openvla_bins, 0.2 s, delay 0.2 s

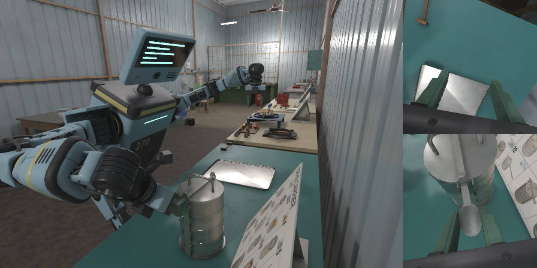R -76 190 557, 38 58 72, 83 13 -54, 30. L 317 -167 1308, 3 96 28, 95 7 -32, 62. Base. Camera 534, -3 -96 -28

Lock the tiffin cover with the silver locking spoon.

131 126 134 128 128 128 49 128 128 128 128 128 128 143 128 128 128
